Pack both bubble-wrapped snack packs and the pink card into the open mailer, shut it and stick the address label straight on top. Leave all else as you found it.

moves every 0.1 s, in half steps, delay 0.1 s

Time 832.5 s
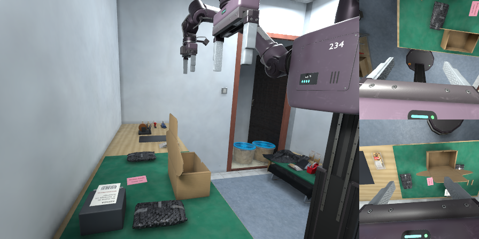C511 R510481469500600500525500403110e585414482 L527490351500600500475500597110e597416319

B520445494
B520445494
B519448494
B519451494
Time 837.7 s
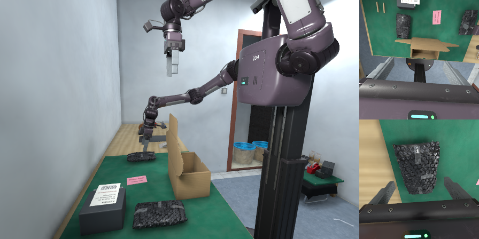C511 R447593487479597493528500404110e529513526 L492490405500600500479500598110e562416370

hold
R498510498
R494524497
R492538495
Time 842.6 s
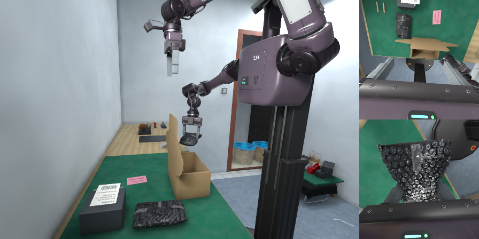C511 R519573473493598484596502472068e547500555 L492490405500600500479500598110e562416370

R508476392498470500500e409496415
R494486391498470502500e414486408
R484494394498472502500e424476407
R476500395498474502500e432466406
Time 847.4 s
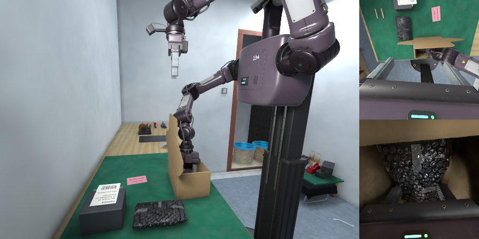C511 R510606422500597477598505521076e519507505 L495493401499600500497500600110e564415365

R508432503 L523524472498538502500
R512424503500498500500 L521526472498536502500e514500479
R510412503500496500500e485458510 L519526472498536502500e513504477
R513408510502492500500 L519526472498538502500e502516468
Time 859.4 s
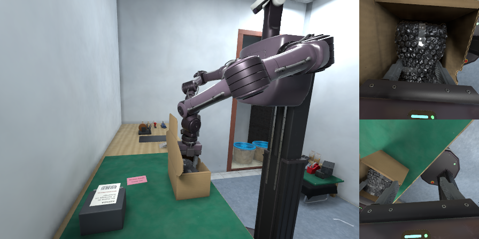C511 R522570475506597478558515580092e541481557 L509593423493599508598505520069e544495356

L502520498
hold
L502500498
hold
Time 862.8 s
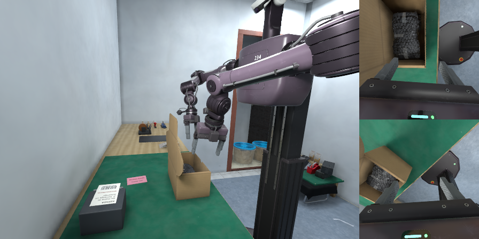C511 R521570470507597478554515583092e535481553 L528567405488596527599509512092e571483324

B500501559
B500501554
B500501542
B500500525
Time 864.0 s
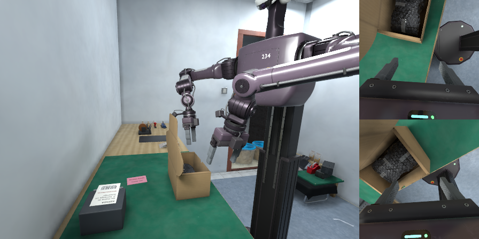C511 R518570448511597480534515593092e514481532 L539567386483596523594509533092e599483317

B490471524
B487460533
B484452539
B483448543
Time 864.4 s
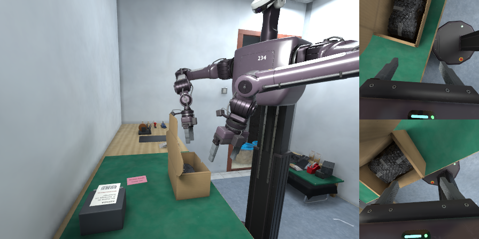C511 R515570454513597481526515595092e506481538 L542567395481596522591509541092e605483328

B483448544
B485452541
B487459535
B490469527
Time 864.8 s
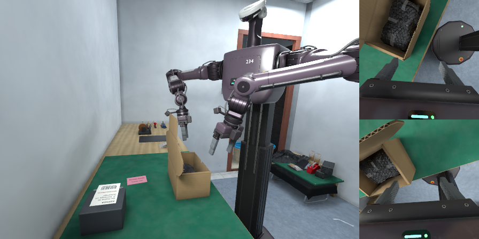C511 R510570466515597483514515598092e490481546 L544567410478596519585509553092e616483351

B493481517
hold
hold
hold
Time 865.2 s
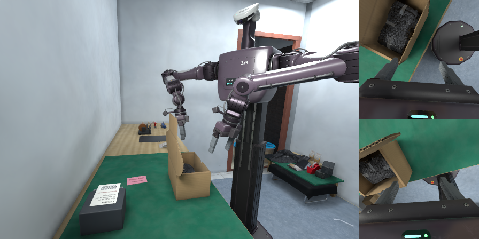C511 R508570468516597484509515598092e483481548 L544567414477596518582509556092e621483362

hold
hold
hold
hold
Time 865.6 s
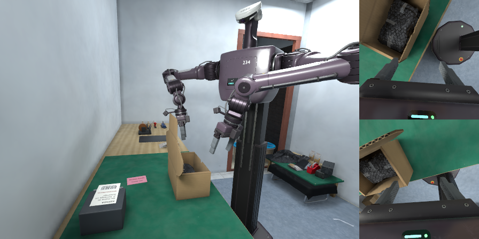C511 R508570467516597484509515598092e483481548 L545567413477596518582509556092e620483361

hold
hold
hold
R495502514501498498488
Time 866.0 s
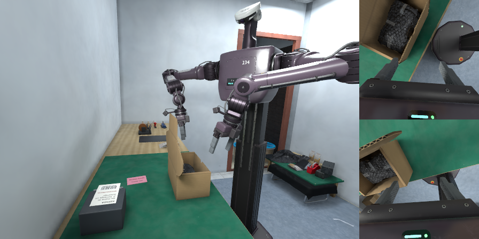C511 R508570468516597484509515598092e483481548 L544567414477596518582509556092e620483361

R483506532501496496500
R466514555501492496500
R451520568502490494500
R439526569501490496500
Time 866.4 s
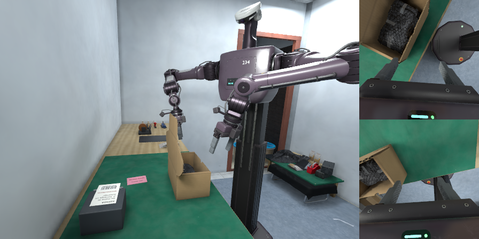C511 R502573476520597486505514599080e486480554 L545567414477596518582509556092e620483361

R432530561500488497500
R423534543501488498500
R415536517502490501500
R416536485502490504500
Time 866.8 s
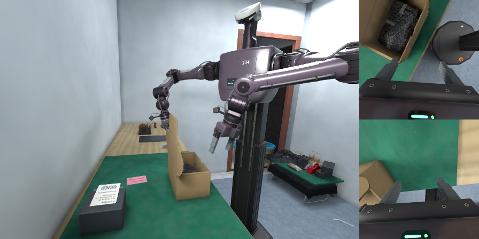C511 R485580488523596488497513599080e489479560 L544567414477596518582509556092e620483361

R424532458501488506500e464518428
R434526435501488508500e461516411
R444520421502490511500
R457516413500490513500
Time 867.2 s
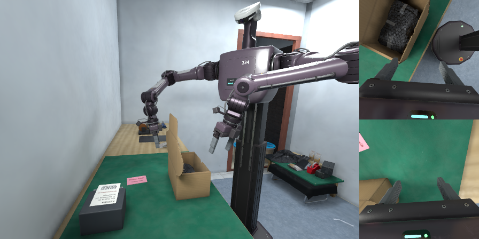C511 R470587479521597490489512599080e482483545 L544567414477596518582509556092e620483361

R465512406501488516500
R470508403501488518500
R474506401500490520500
R479506402500490520500
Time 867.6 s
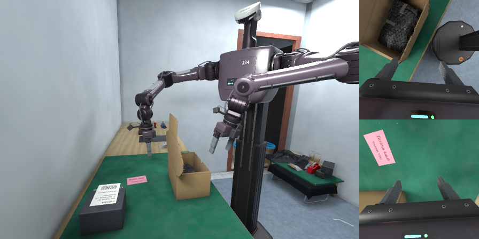C511 R460591456510599493478509597080e478487525 L544567414477596518582509556092e620483361

R481508401500488523500
R482510404501488526500
R483514412502490527500
R488518439502492521500
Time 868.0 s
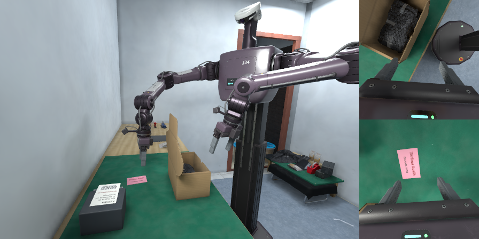C511 R456593434493600494468504595080e480489504 L544567413477596518582509556092e620483361

R494520468502494514500
R496512489501498508500
hold
hold
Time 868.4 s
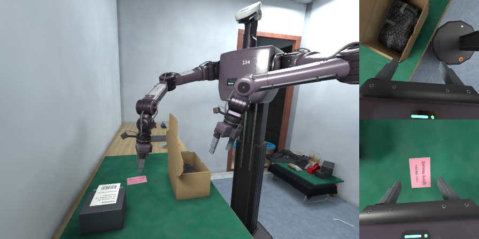C511 R454597427484599495465499594080e484492493 L545567413477596518582509556092e620483361

hold
hold
hold
R502500504
hold
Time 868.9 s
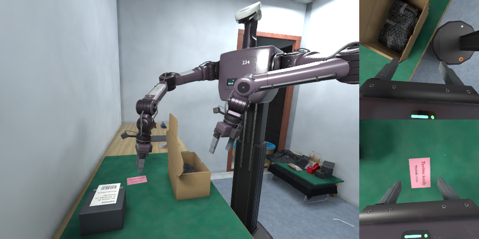C511 R454597427484599494465500594080e484492494 L545567413477596518582509556092e620483361

R502498504
hold
hold
hold
R499512502
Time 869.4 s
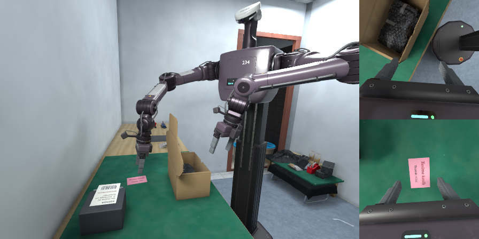C511 R454597427484599495465500594080e483492494 L545567413477596518582509556092e620483361

R496526502500502500500
R495538504500504500500
R494544501498504499500
R496542499
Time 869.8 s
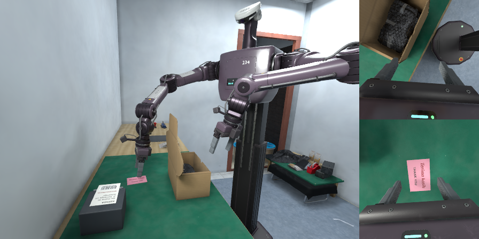C511 R453601427484599495466500594080e486495491 L545567413477596518582509556092e620483361

R497534500500500500500
R499524502
R499514502
hold
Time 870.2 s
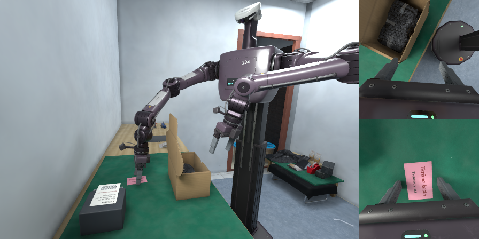C511 R451610427485599495467500594080e490500487 L545567413477596518582509556092e620483361

hold
hold
R502502504500500500476
hold
hold
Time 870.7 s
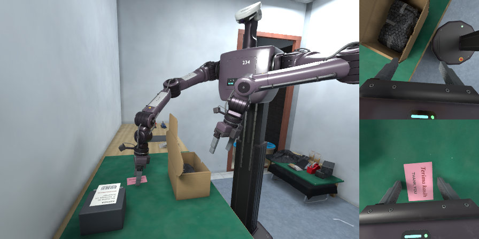C511 R451611427485599495467500594080e490501486 L545567413477596518582509556092e620483361

hold
hold
hold
hold
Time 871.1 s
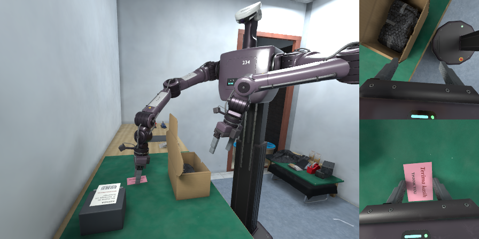C511 R451611427485599495467500594060e490501486 L545567413477596518582509556092e620483361

R502494504500500500495
R502480504
R501448508500492500500
R503418512498484499500e463444540
R504402525498476499500
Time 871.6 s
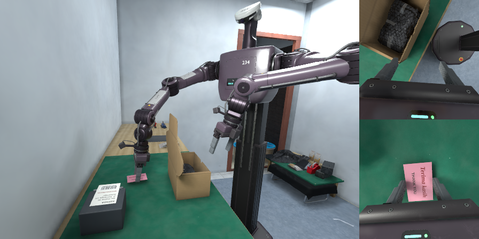C511 R451606427485599494465500594060e487497490 L544567413477596518582509556092e620483361

R507400538498468499500
R511404546498466499500
R514404548498466499500
R518404549498468499500
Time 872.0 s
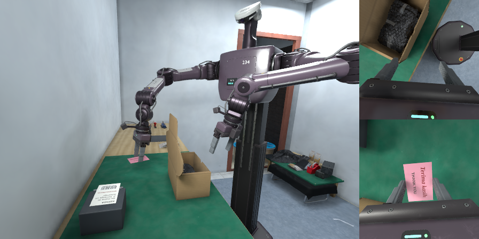C511 R452584434487599490445501584060e478483506 L545567414477596518582509556092e620482361

R523406550498468499500
R530410550500468500500
R537414550500468500500e506458569
R550418550500470500500
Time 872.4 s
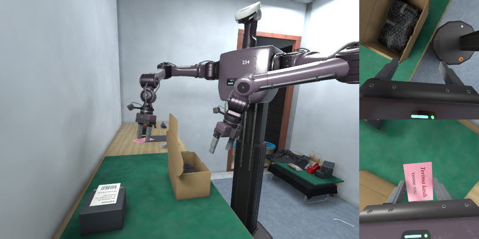C511 R457564445490598485426502567060e477472525 L544567414477596518582509556092e620482361

R561426548500470500500
R576440542500470503500
R589450534500470503500
R599466524502470501500
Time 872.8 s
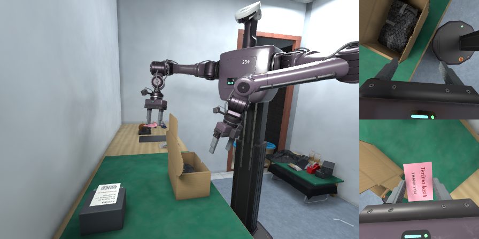C511 R470548455492598482413502549060e480466540 L544567414477596518582509556092e620482361

R605482513502472501500
R606500499502472501500e494492481
R605516483502472501500
R595530466502472501500
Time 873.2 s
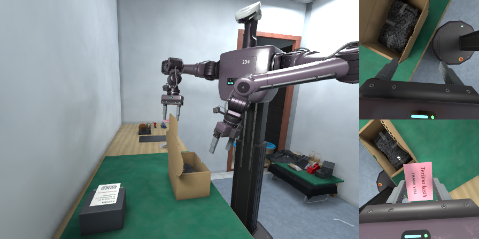C511 R489543459494598481405500531060e481465542 L545567414477596518582509556092e620483361

R582542451500472503500
R561552436500474503500
R538558426500474503500
R518560419500474503500e501524401
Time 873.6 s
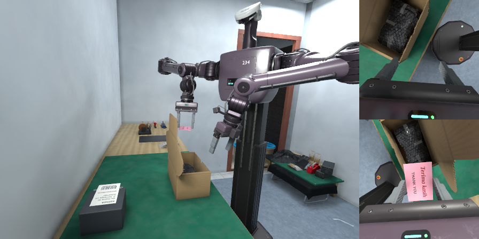C511 R510553448496598482400497507060e477467522 L545567413477596518582509556092e620483361

R502560417500476503500e508520409
R493562420500478503500
R487562428500478503500
R487550450500482503500
